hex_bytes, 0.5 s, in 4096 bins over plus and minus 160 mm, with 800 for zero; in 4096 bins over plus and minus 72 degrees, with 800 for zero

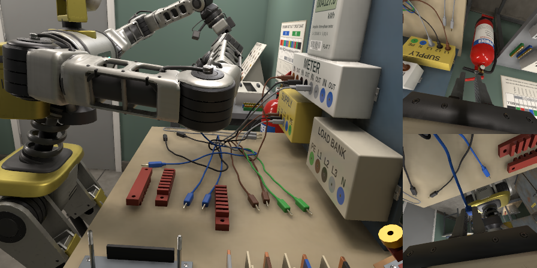R -71 201 771, -63 76 14, -22 0 -97, 12. L 130 68 1097, 64 77 -2, 4 0 100, 21. Base. Camera 334, 1 32 95, 100 -4 0

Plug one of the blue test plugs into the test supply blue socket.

8906DC74AA817F0AF0FFF800800800800800800CFB800800800
